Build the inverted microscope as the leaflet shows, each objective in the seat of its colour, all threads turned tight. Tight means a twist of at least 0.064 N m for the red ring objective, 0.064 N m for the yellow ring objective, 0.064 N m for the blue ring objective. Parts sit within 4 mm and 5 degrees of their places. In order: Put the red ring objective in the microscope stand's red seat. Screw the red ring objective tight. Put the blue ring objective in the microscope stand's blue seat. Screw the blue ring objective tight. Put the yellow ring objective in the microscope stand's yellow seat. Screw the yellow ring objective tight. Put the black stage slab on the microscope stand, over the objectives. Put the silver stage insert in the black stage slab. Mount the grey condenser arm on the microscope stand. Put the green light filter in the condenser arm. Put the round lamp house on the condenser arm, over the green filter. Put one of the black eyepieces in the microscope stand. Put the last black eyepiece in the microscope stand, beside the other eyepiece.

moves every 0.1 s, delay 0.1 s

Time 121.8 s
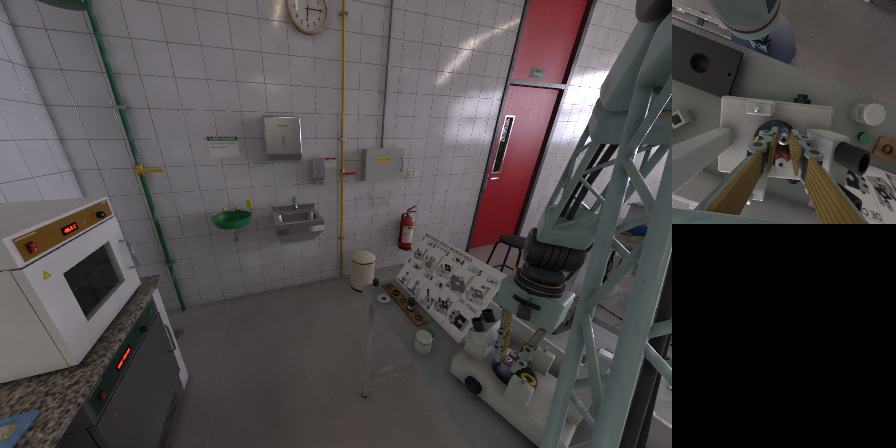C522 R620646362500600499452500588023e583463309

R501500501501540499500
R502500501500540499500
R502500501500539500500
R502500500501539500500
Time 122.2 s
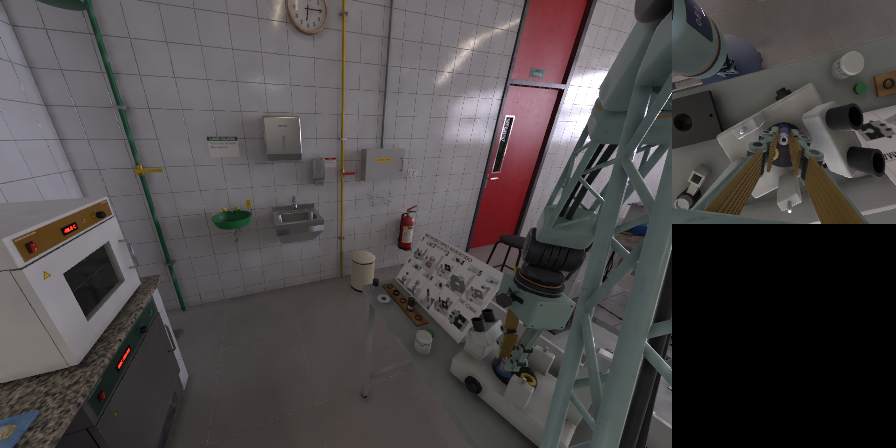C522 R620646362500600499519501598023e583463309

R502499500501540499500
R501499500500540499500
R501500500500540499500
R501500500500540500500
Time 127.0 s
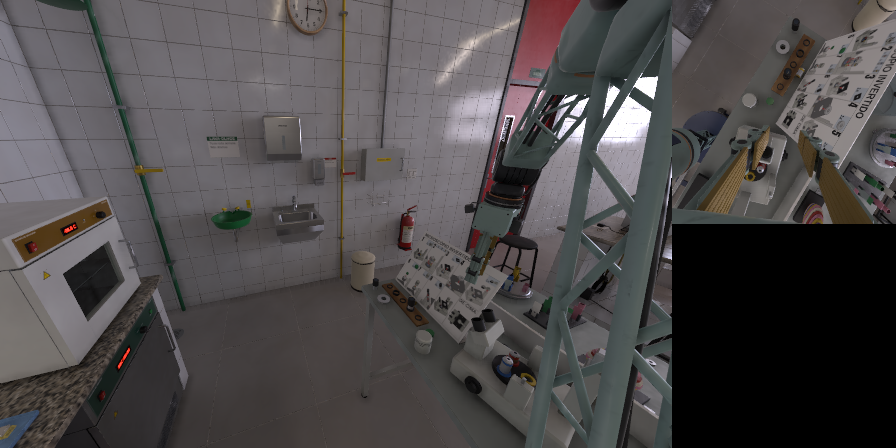C522 R612607413496600508567497574057e573463316

R481509549503476502500
R482511547503477502500
R482515545503477502500
R484522540502478503500
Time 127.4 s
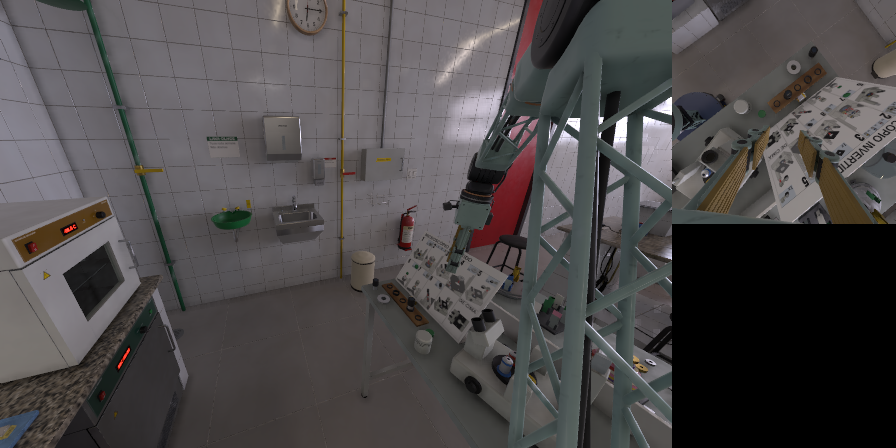C522 R604610431492599506540497592057e574469329

R486531535501478504500
R488539529500478505500
R489544525499479505500
R489548524499479505500
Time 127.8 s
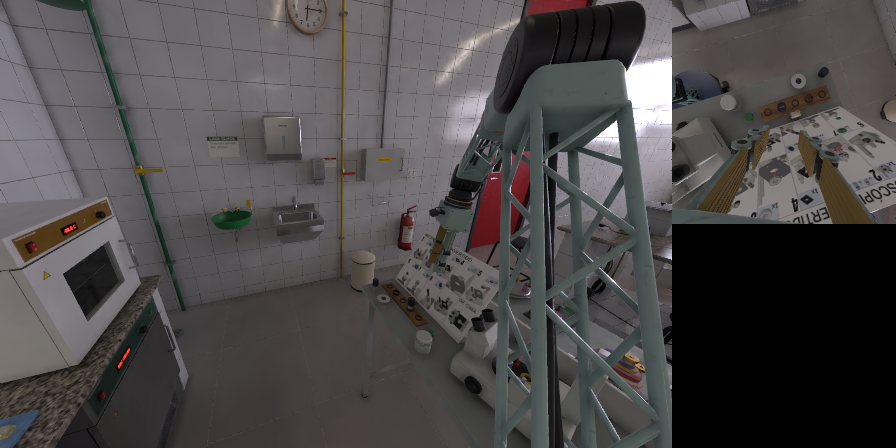C522 R597624448484599500503501600057e578485353

R489547522500480506500
R491544519501482506500
R492540516501485505500
R493533511502490503500
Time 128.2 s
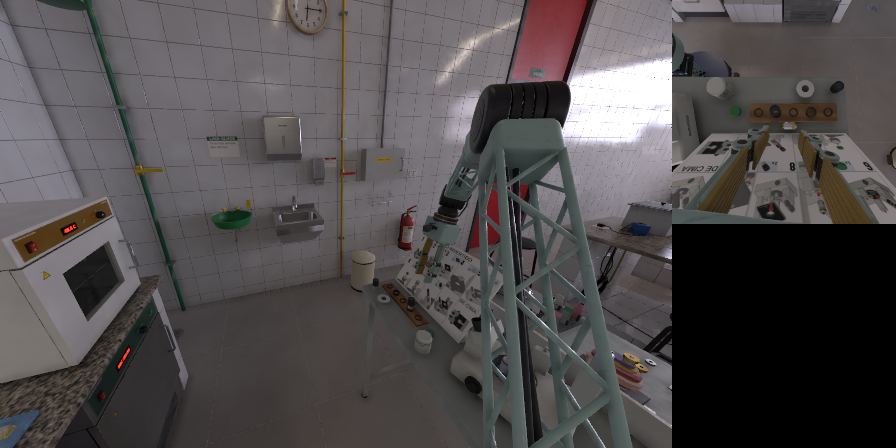C522 R593642456478597492476502597057e581498366

R494525506502494502500
R496514501
R498509500
R499503499
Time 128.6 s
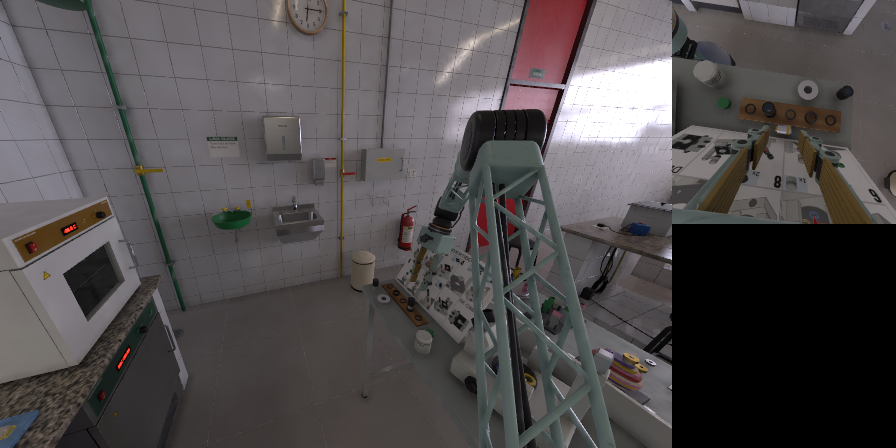C522 R590654459476597491466501594057e582506373

hold
hold
hold
R501505501
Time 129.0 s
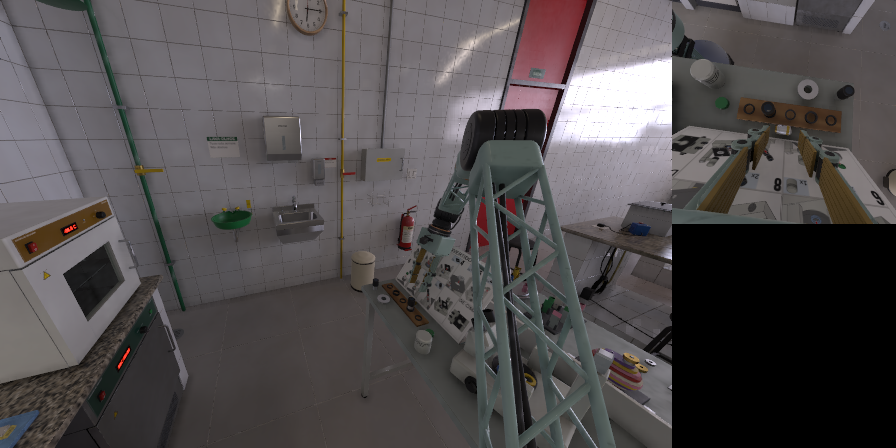C522 R590654459476597491466500594057e582505373

R501510501499500501500
R501518500499500502500
R499524499499500502500
R496528498500501502500
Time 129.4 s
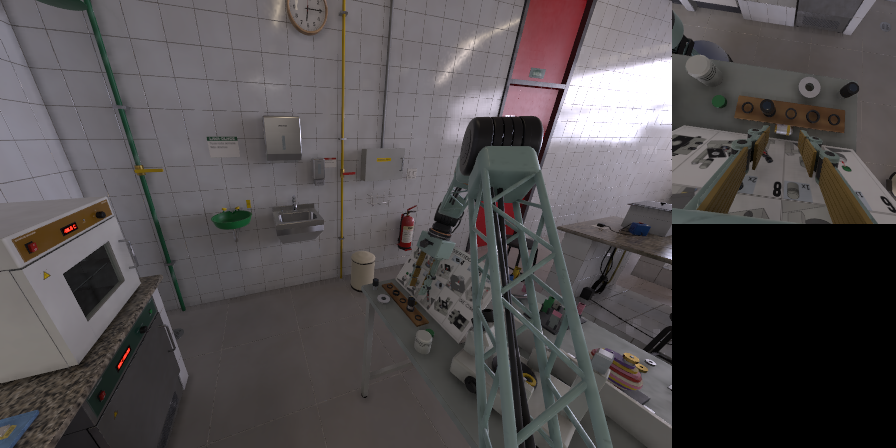C522 R590661459474596490466501594057e584510377

R495528498500501501500
R496522498
R496516499
R497508499
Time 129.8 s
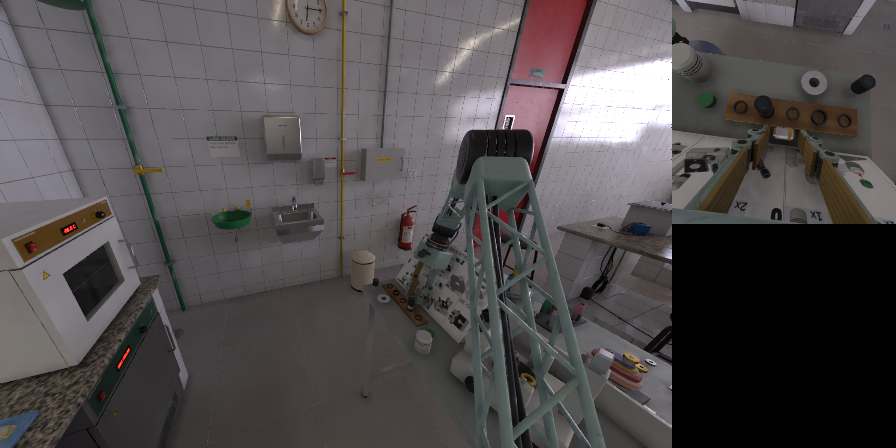C522 R588671458473596490466501594057e585515380

R498505500
hold
hold
R500500500500500500476
R500500500
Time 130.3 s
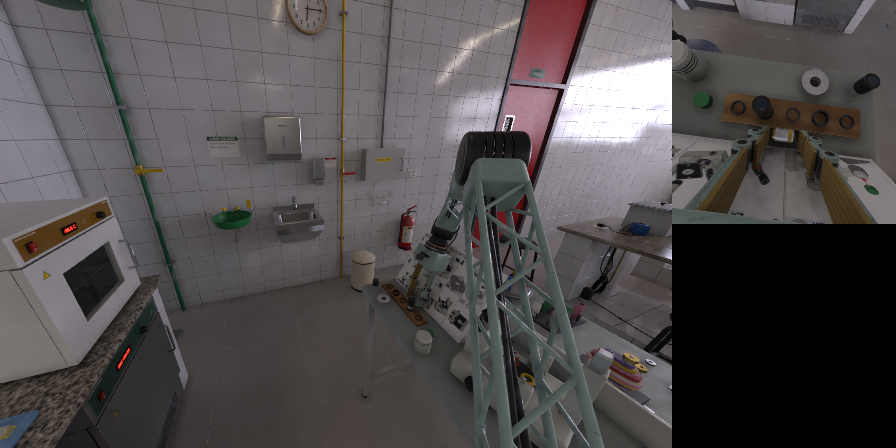C522 R588673459473596490467500594057e585515381

hold
hold
hold
hold
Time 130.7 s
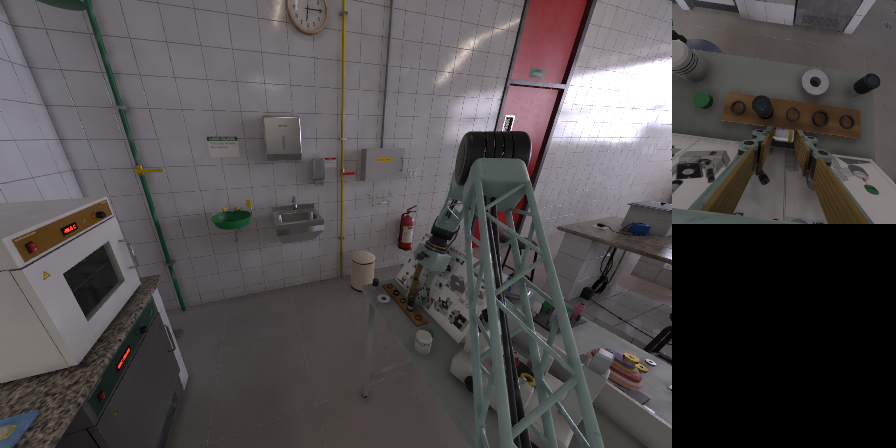C522 R588673458473596490466500594042e585515381

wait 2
R501495499
R501489498501499500500
R503479495501497499500
R504470491502494498500
R505461484503491498500
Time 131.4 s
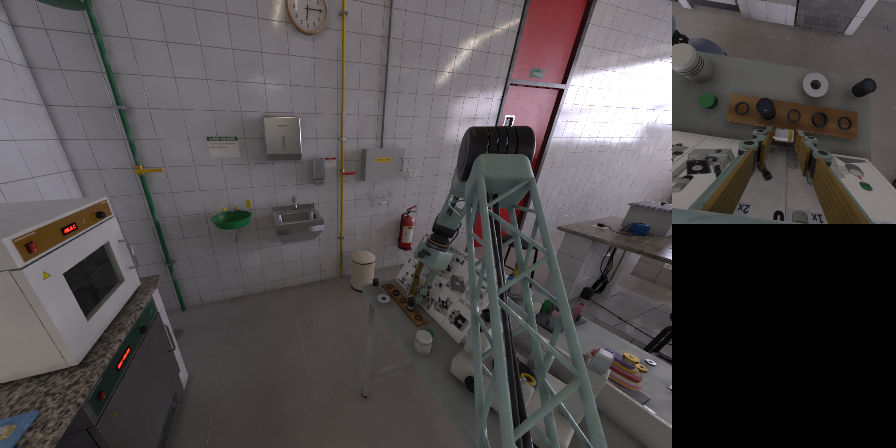C522 R589666457474596491463499593042e584508375

R504459479504488497500
R498465474503484497500
R490476470501480497500
R480491466498475497500
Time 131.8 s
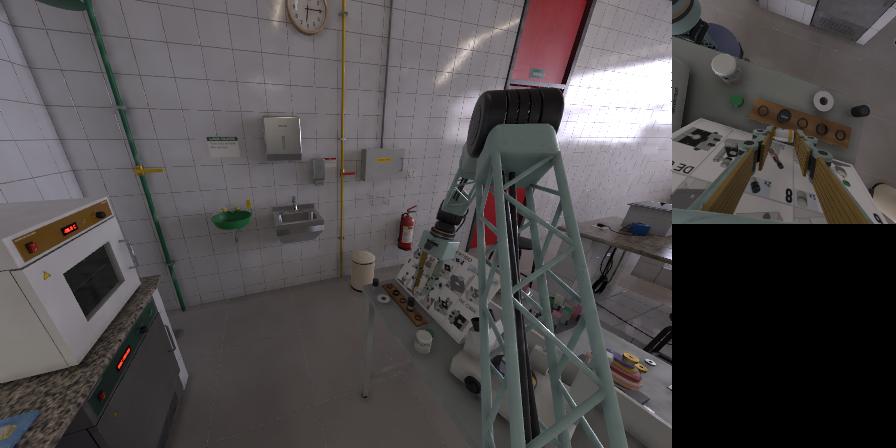C522 R589650447480598493445494583042e578493362

R472503464497472497500
R469514465495470498500
R471520465494470499500
R476528469493473501500
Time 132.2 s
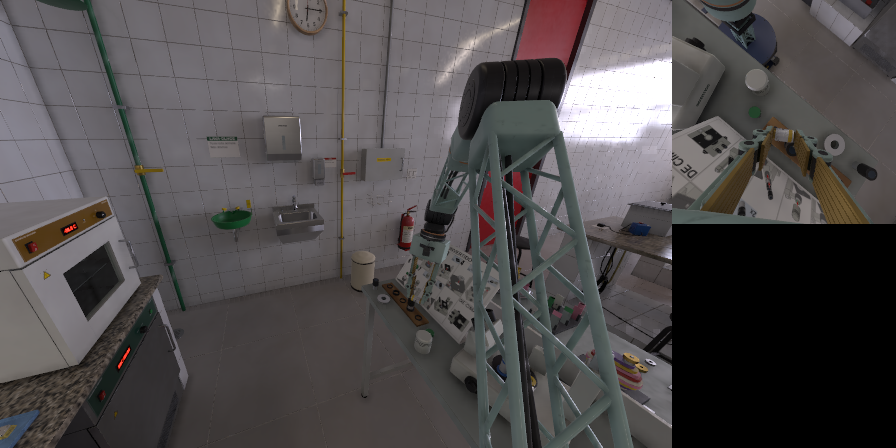C522 R579651433487598485418498557042e570489360

R482533473493476501500
R488534481494481502500
R492530487496487501500
R497523493498494501500
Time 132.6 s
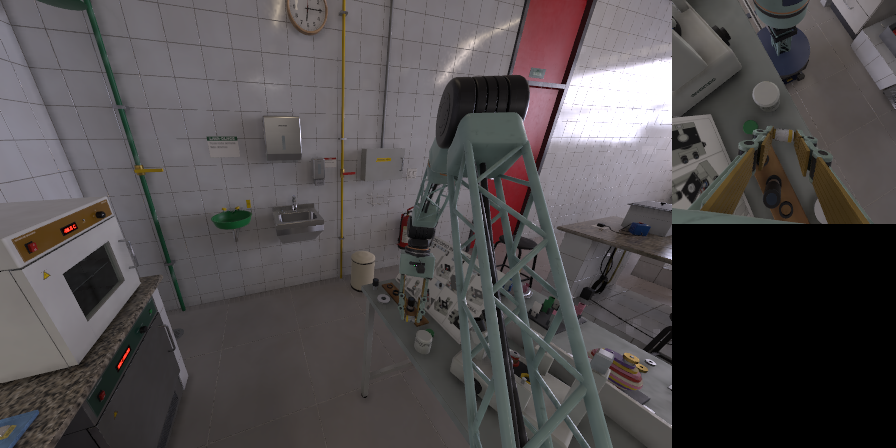C522 R571667420495596472402501522042e563496369

R499515497500498501500
R500508500
R500503500
hold
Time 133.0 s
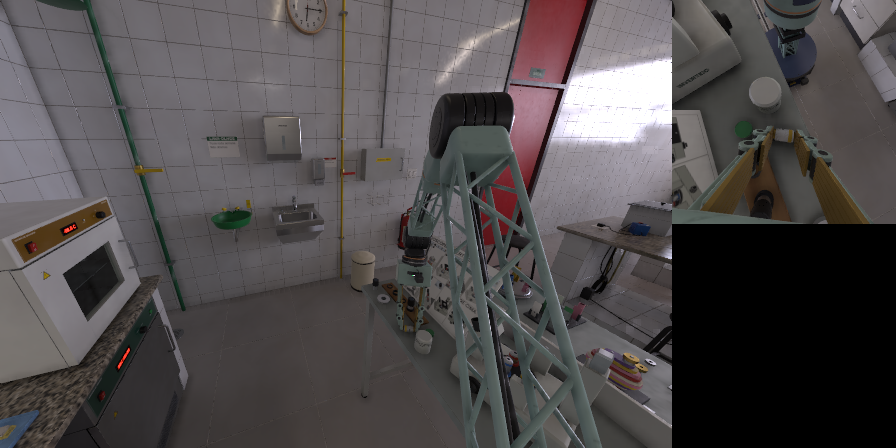C522 R570673419495596471402500518042e564499371

hold
hold
R500501500500500500515
hold
hold
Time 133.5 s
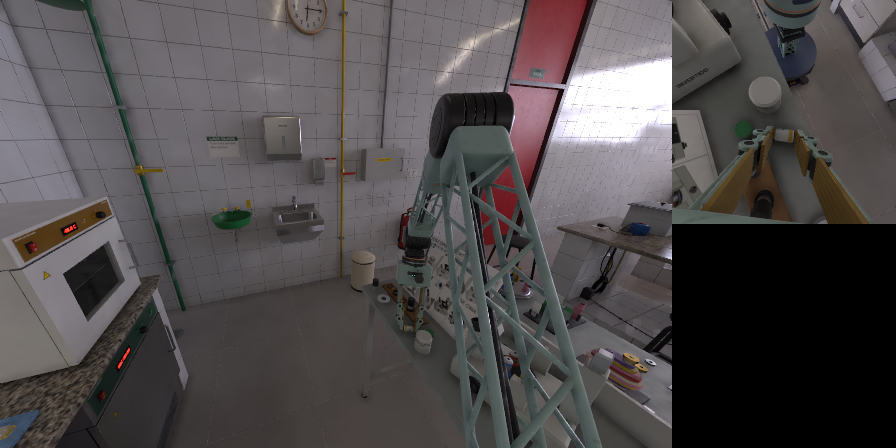C522 R570673419495596471402500518043e564499371

hold
hold
hold
hold
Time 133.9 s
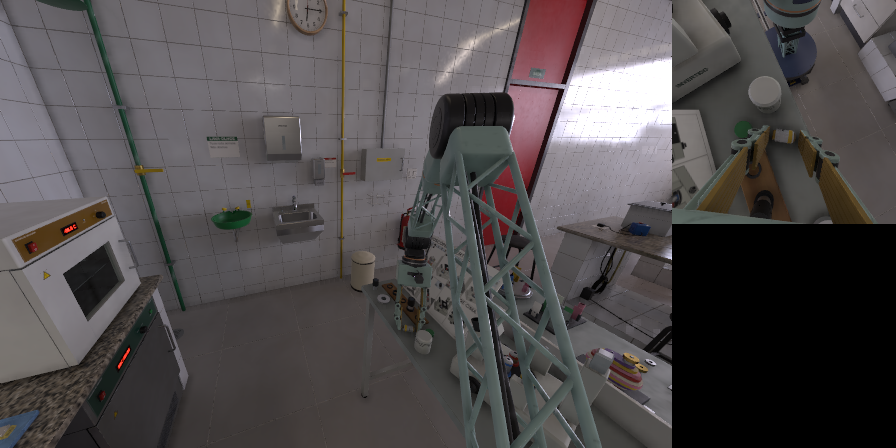C522 R570673419495596471402500518057e564499371

hold
R500496501
R500491501
R499486502499497499500
R496483503498494498483
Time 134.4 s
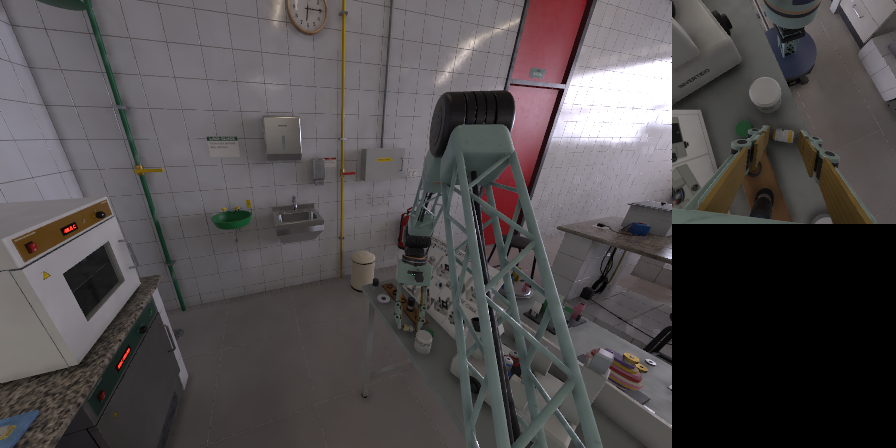C522 R570670419495596471402500517057e563497370

R491483503496488497500
R487486502494482496500
R481492502491475494500
R478497501489470492500
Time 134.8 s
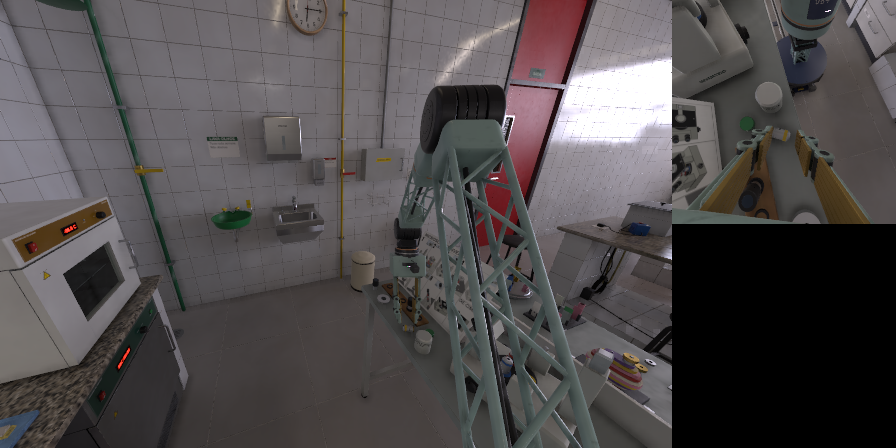C522 R566663421507594466400505495040e552497371

R476499502488469490500
R477499502487469489500
R476499502486469488500
R476499501486470488500
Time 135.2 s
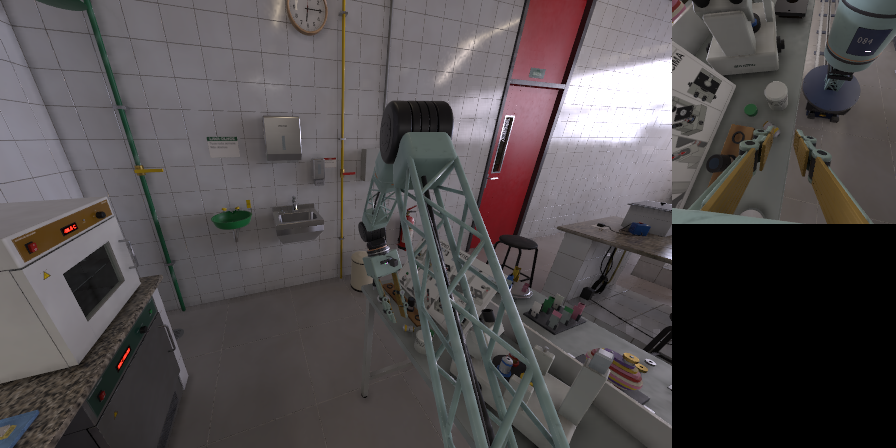C522 R556662421537584460415513449040e530505377

R476499501485471487500
R477499502485471486500
R478500502485472485500
R479499501486474484500
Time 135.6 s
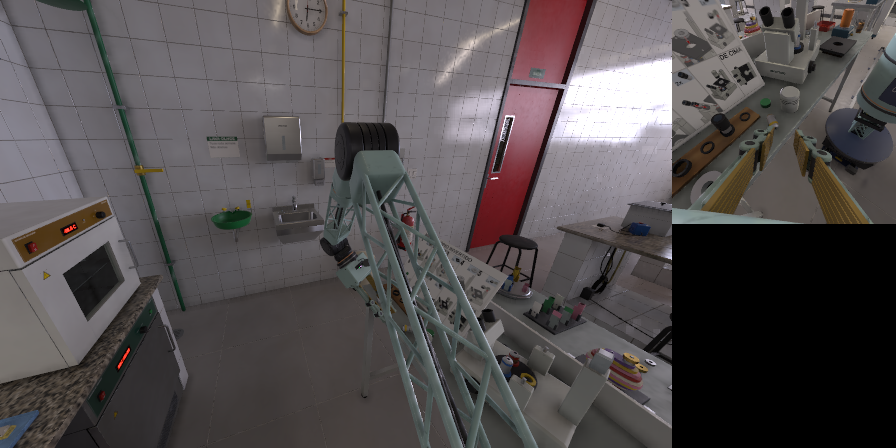C522 R547661422565568466444512418040e512512379

R484500501487478485500
R490502500489483488500
R499504499492488492500
R503504499496493495500
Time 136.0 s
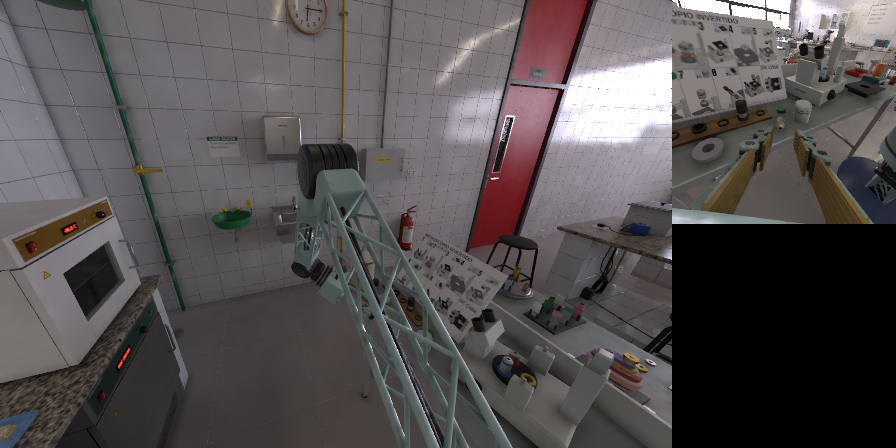C522 R539662422587546481478502402040e491524380

R506503498498497497500
R505503498
R503502499
hold
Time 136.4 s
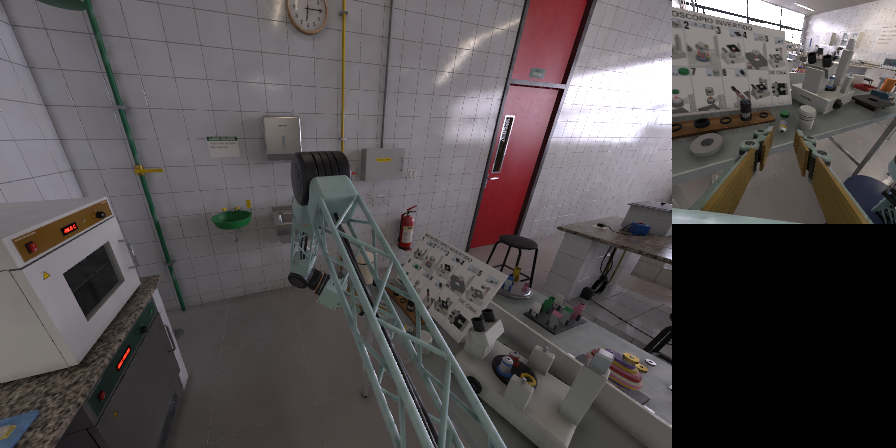C522 R541663422590541484483500402040e490525381

hold
hold
R504501500
R509504499
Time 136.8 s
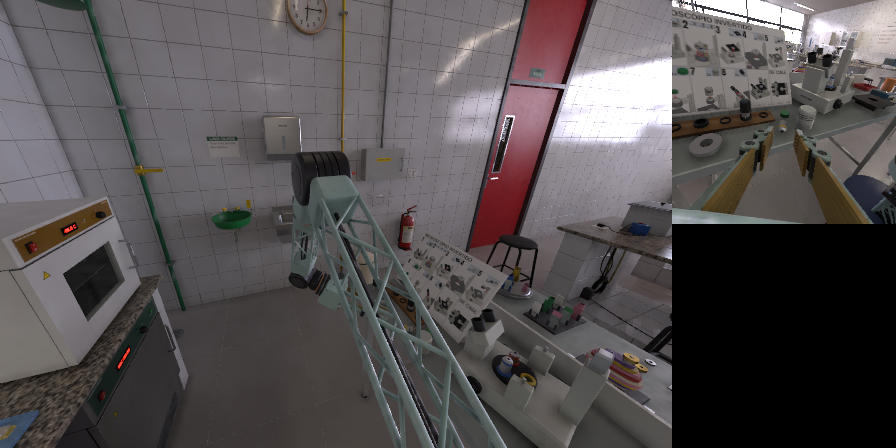C522 R542663422590542484483500402040e491525381

R516508498
R522510496
R528513495500501501500
R531514495
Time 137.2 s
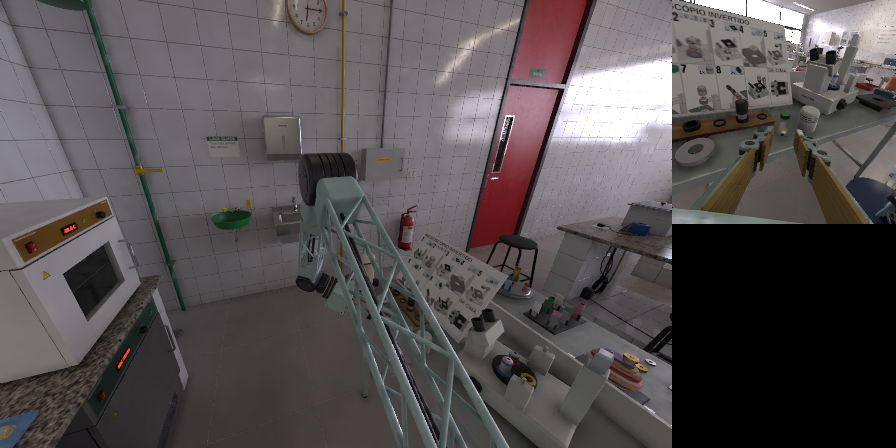C522 R552668420589542483482500402040e496527385

R530514496
R525512495501500500500
R519509497
R513506497
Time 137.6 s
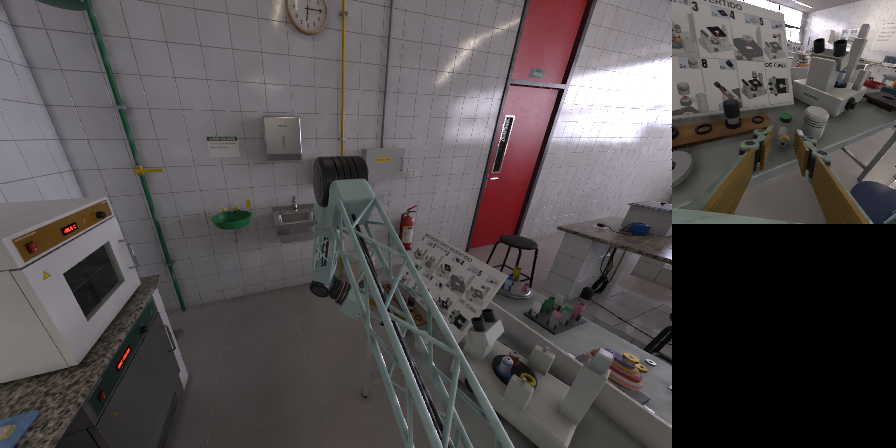C522 R563673419589542483481500402040e503529388

R507503499
R504502500
R502501500500500501500
hold
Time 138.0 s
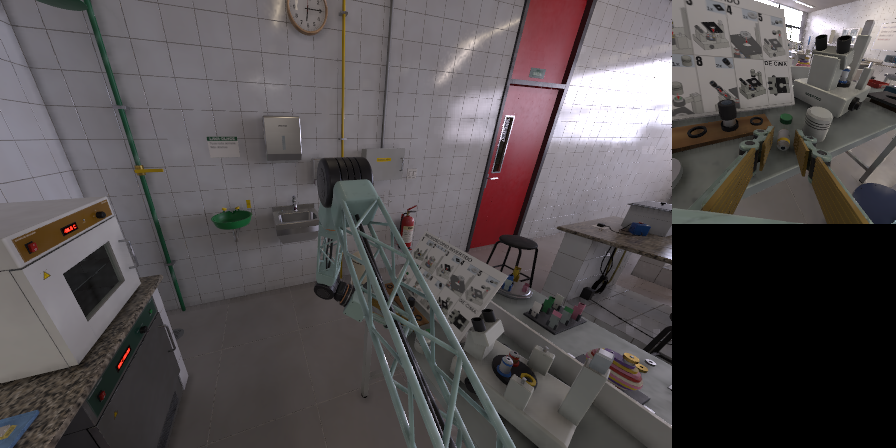C522 R565674418589542483481500402040e504529389

hold
hold
R499500500500500500474
hold
hold
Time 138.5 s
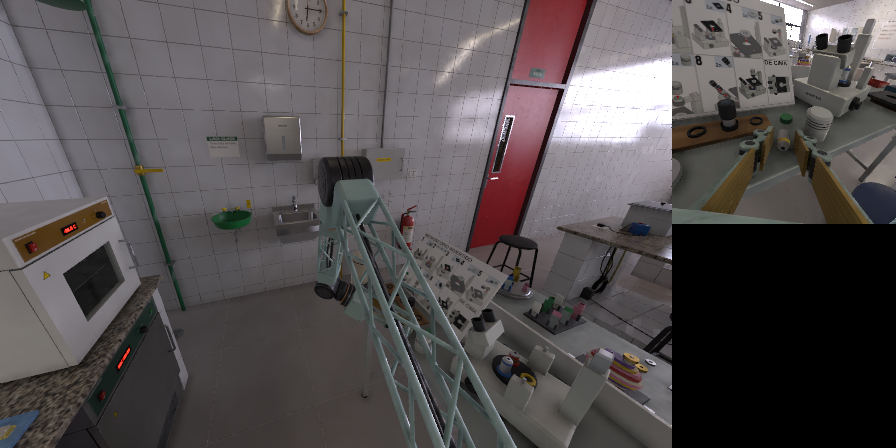C522 R565674418589543483481500402039e504529389

hold
hold
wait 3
R498497500
R496494501499501501500
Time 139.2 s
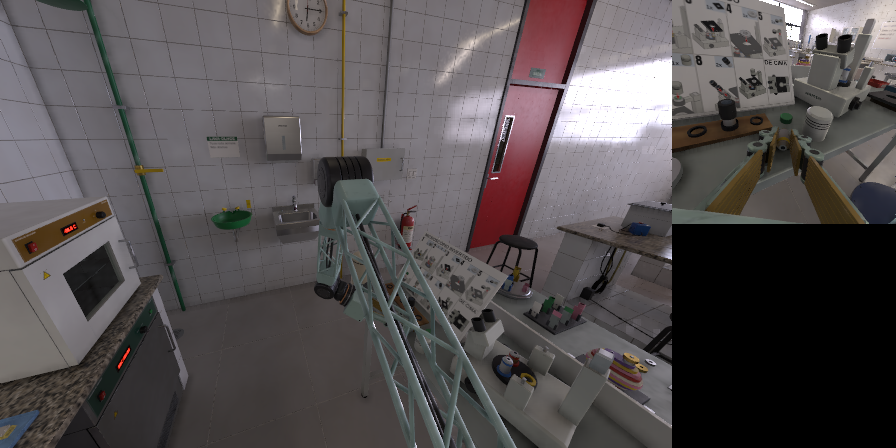C522 R565674418589543483481500402023e504528389

R495490502498503504500
R496488504497505509500
R498487505496507515500
R501486506495508520500
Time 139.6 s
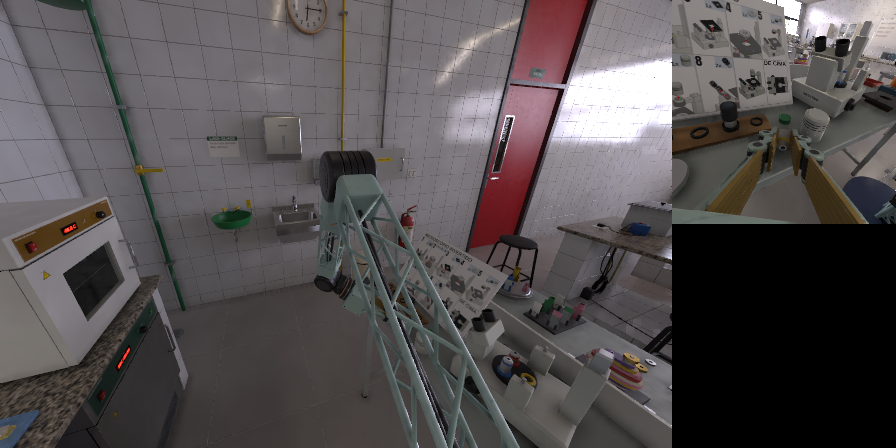C522 R563669419584550477477494403023e510521385

R504487506495508523500
R504489506495507526500
R503493505496505527500
R503495505498504528500
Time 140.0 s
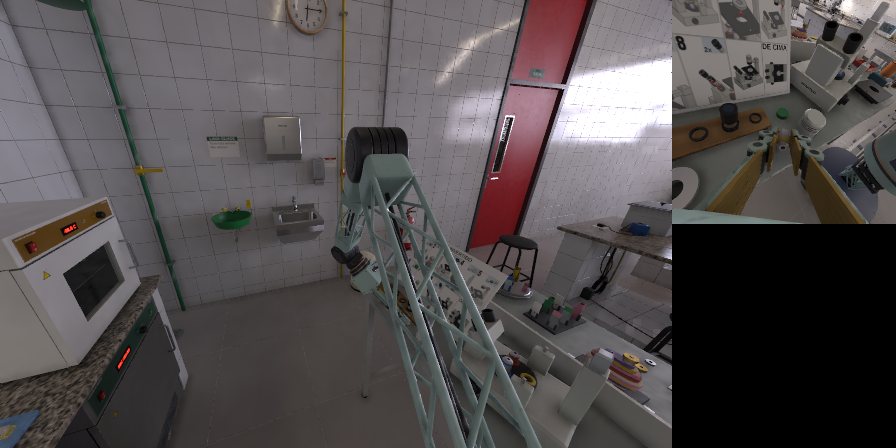C522 R564664422559572464472477407023e528509380

R502498504499502529500
R502500502500501530500
R501502502502500530500
R501502502505500529500
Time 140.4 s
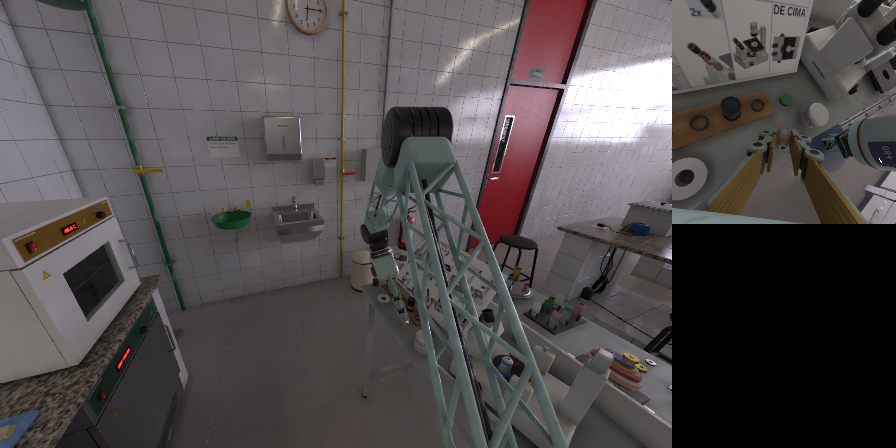C522 R564664423524589461483464408023e548502375

R501501503508499528500
R502501503510499528500
R502501503512499526500
R503500503514499524500
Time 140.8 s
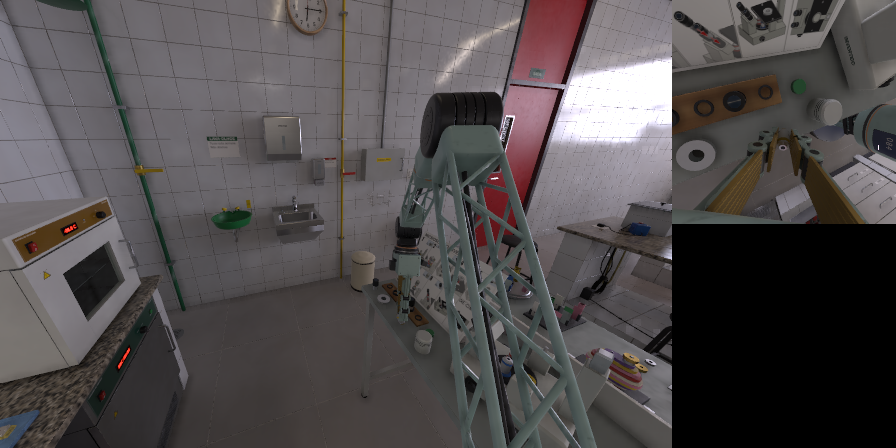C522 R564665424487595471499471404023e566497369

R503500504516499520500
R503503505516499516500
R502507503513499512500
R503509502509500507500
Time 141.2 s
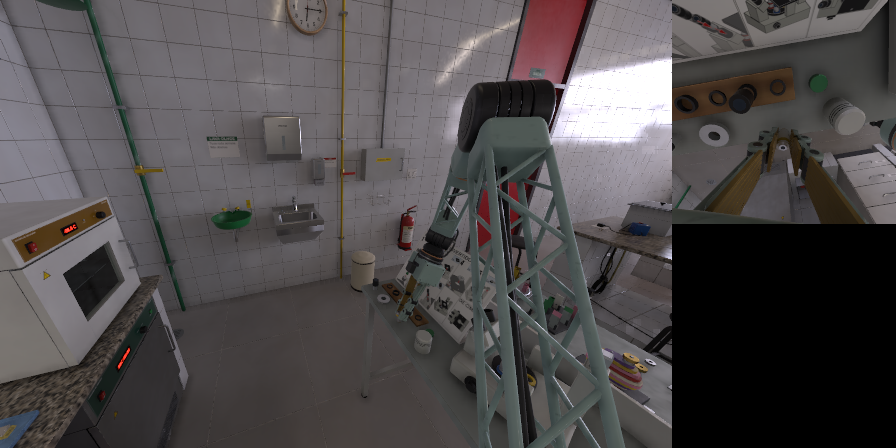C522 R565666426461592491507493401023e579495364

R502510501505500503500
R501510500502500501500
R500507500
R500503500
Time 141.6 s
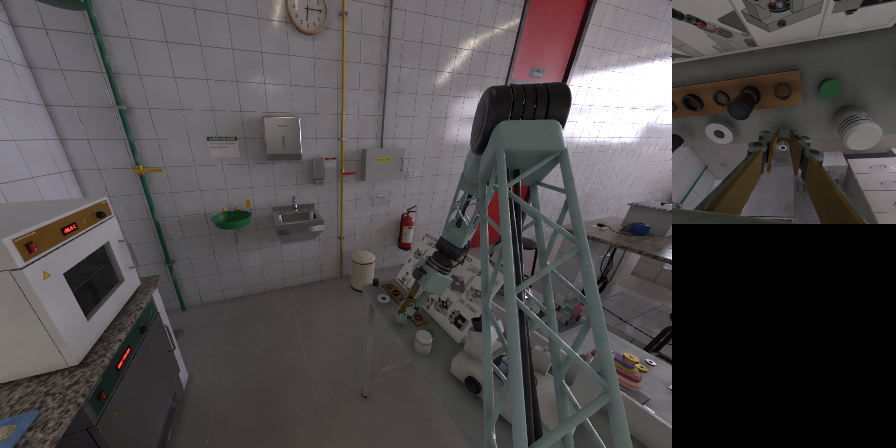C522 R566670427457590497507500400023e582497365

hold
hold
R500500500
hold
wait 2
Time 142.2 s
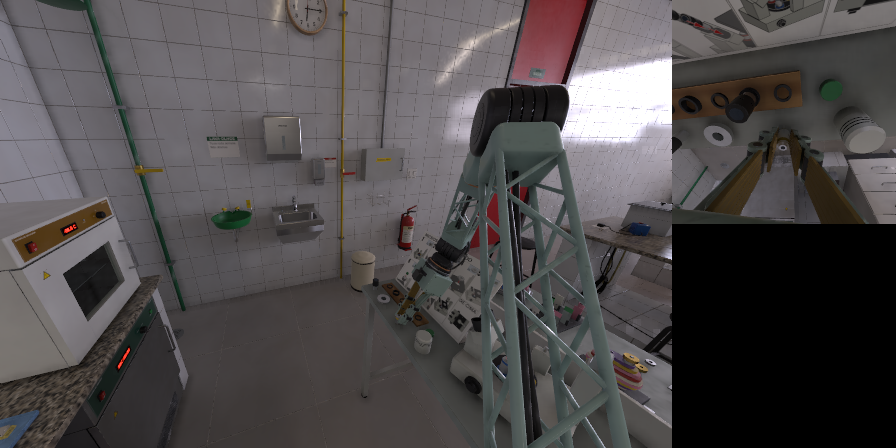C522 R566671427457590497507500400023e582497365

R500500500500500500519
hold
hold
hold
hold
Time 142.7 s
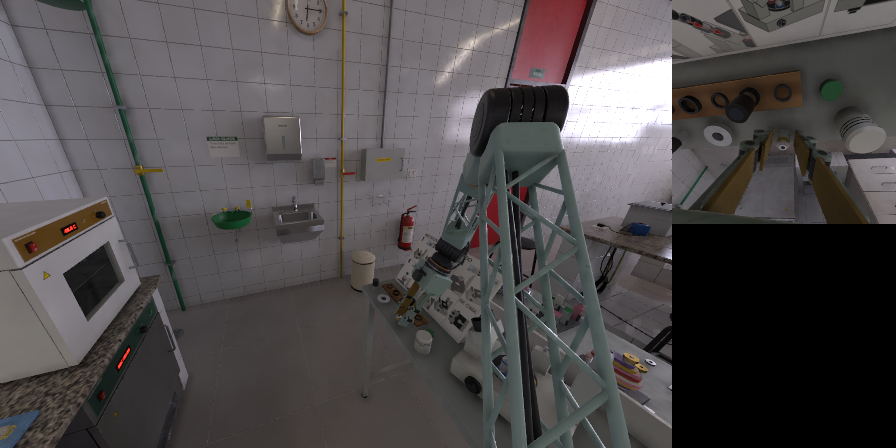C522 R566671427457590497507500400042e582497366

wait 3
R501496500
R502492500
R502486500500499499500
R502482500500498496500
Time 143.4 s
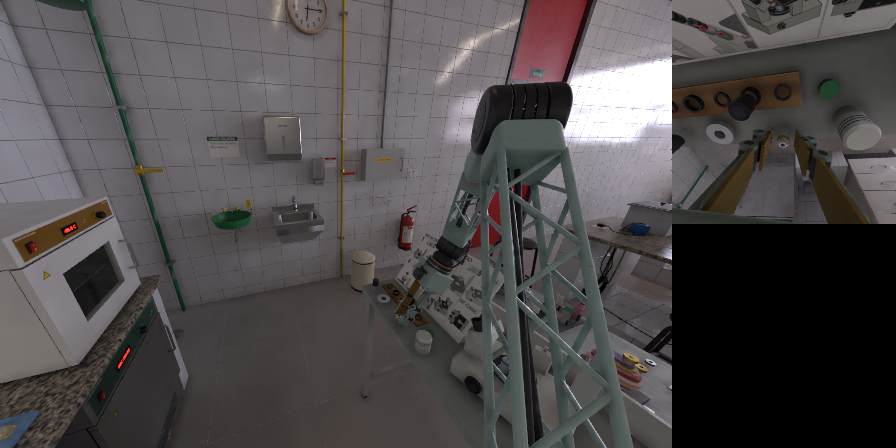C522 R566667427457590497508500400042e581495363

R500479500500495492500
R498477500501493487500
R494480500502490482500
R491482499503488480500
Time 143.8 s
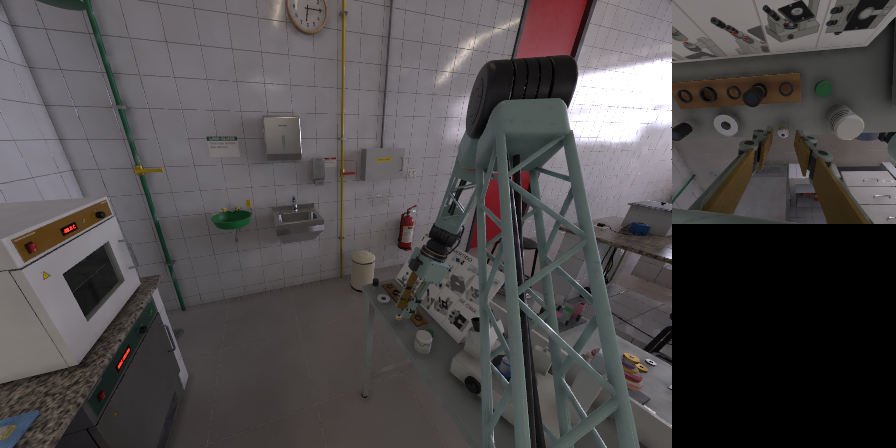C522 R566658427474596495518500402042e570486356

R491489500504489481500
R492494500504490484500
R494500500503493489500
R496505500502496493500
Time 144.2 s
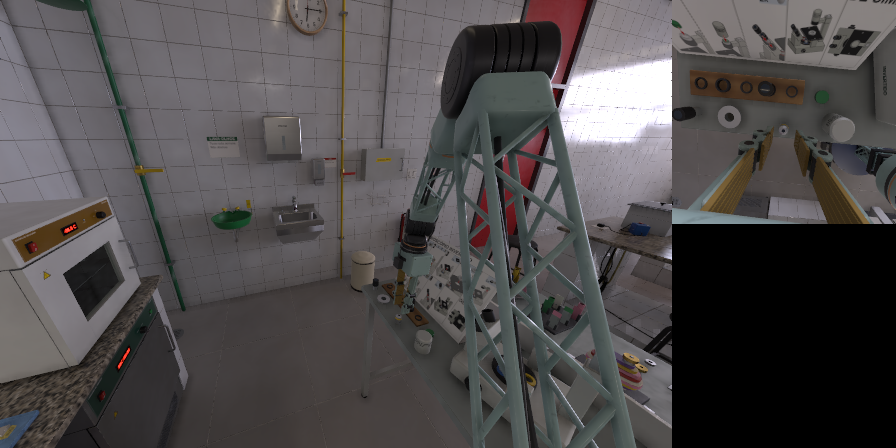C522 R563655426497600500532501405042e557480351

R499506500
R499506500
hold
hold
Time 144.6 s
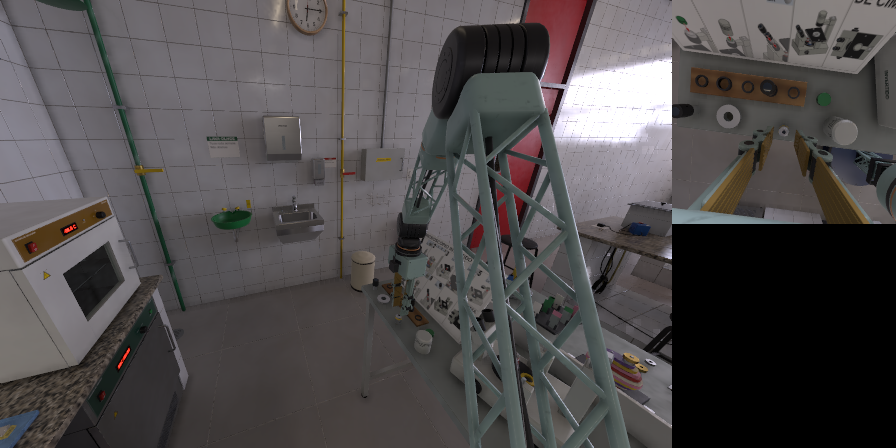C522 R562657426500600500533500406042e556481352

hold
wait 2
R500499500
hold
R500503500
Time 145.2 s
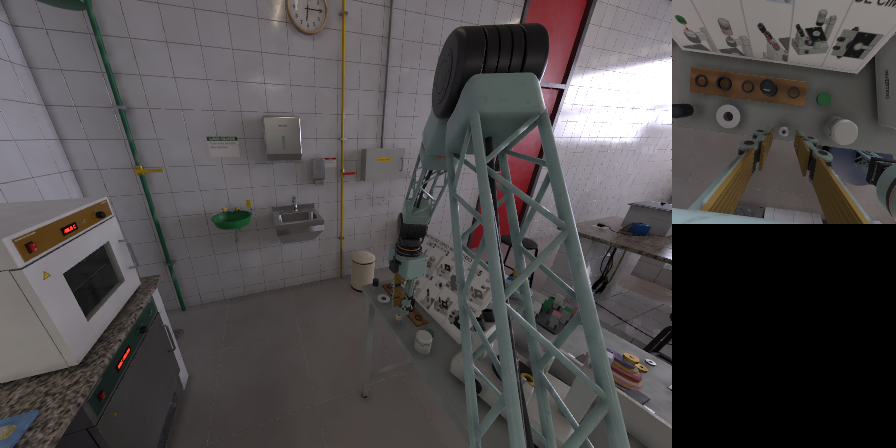C522 R562657426500600500533500406042e556481352

R500510500
R500518500
R500522501
R500520501
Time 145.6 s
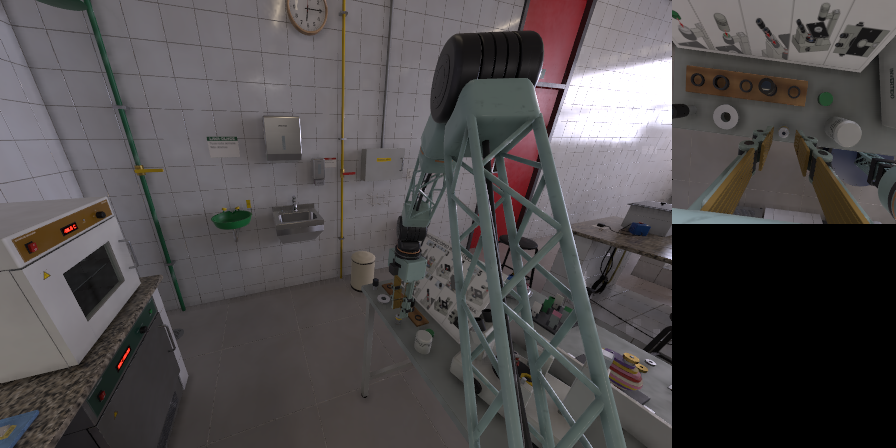C522 R562662426500600500533500406042e556485356

R500515500
R500509499
R500505500
R500502500
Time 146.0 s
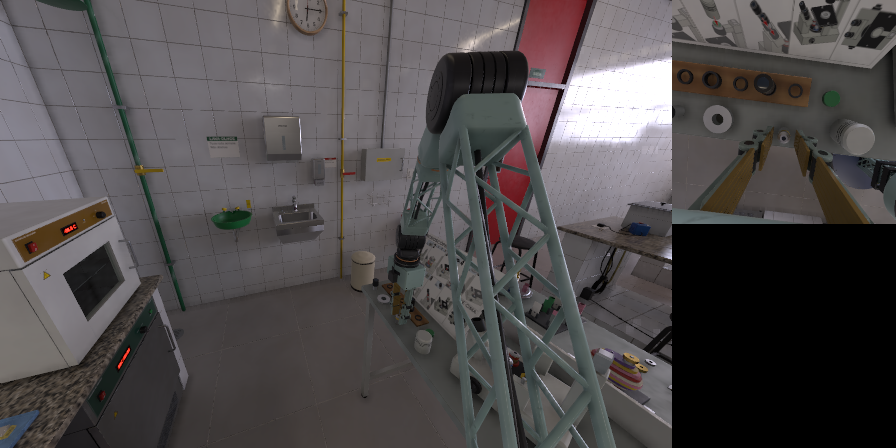C522 R562669426500600500533500406042e556487359

hold
R500500500500499500472
hold
hold
